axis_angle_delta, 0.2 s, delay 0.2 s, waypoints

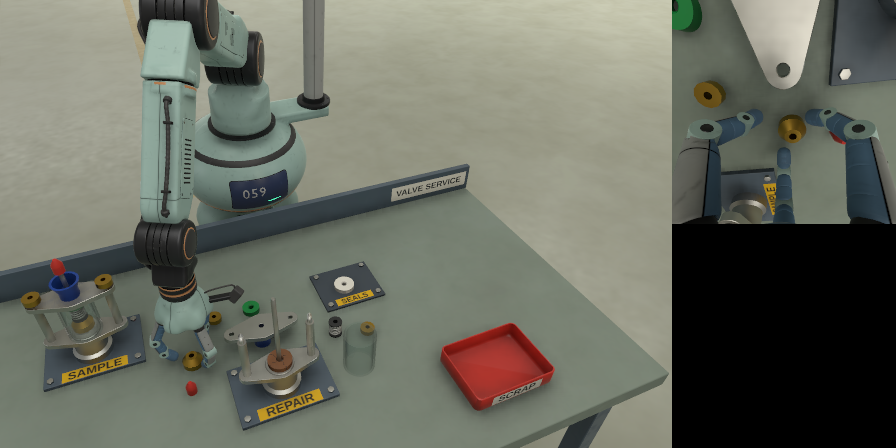R 483 -245 824, 1 -1 -100, 80 -60 1, 56, tips 0 -36 147, 31 18 146, -31 18 146. Base. Camera 1126 -243 1566, -73 31 -61, 40 92 0

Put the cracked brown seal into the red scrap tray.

position: 0.1 0.3 4.0; rotation: 0.45 0.85 -0.28 0.1; gripper: 5.6; thumb: 0.0 0.0 0.0; index: 0.1 0.0 0.0; middle: 0.0 0.0 0.0
base: -0.1 0.0 0.0
